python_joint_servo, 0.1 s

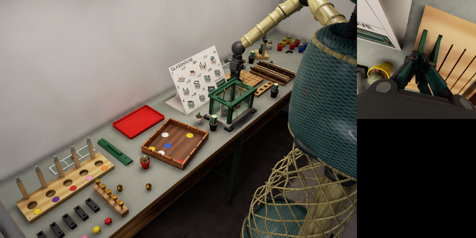R joints 108 38 37 99 -80 -47 49, 736 -270 50, 0 0 -100, 4 -100 0, 7. Torso joints 805. Base. Camera -306 1243 1134, 57 -54 -62, -69 -72 0
arm.servo_j([1.878, 0.661, 0.646, 1.734, -1.391, -0.826, 0.849])
arm.gripper.move(0.007)
torso.move(0.805)
base.move(0.000, 0.000, 0.000)

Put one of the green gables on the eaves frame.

arm.servo_j([1.906, 0.676, 0.658, 1.751, -1.380, -0.856, 0.845])
arm.gripper.move(0.000)
torso.move(0.807)
